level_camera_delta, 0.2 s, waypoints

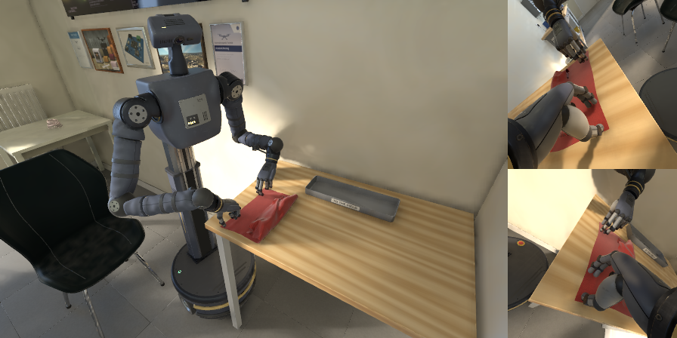R -144 718 785, 2 100 3, 66 -4 75, 42, tips 15 18 124, 23 76 125, 6 75 125, -10 40 66, -21 39 60. L 5 718 984, -2 100 -4, 47 4 88, 43, tips 15 -17 124, 24 -76 125, 6 -76 125, -10 -40 66, -21 -39 60. Base. Camera 734, -3 52 85, 100 6 0

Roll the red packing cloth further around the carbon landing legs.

R500503500500500500499t500501500i500499500m500499500r500500499l501501499 L500503500500500500498t500498500i500502500m500502500r500500500l500500499 B500500500
